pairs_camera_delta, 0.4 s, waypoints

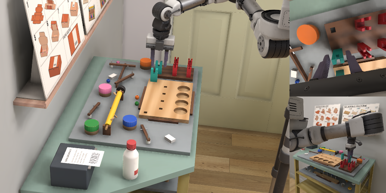R 59 -138 2000, -5 86 50, 99 11 -9, 41. Base. Camera 953, 4 -86 -50

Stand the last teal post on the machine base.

position x=-1 y=+16 z=+9 rotation rx=+0.1 ry=+0.2 rz=-0.1
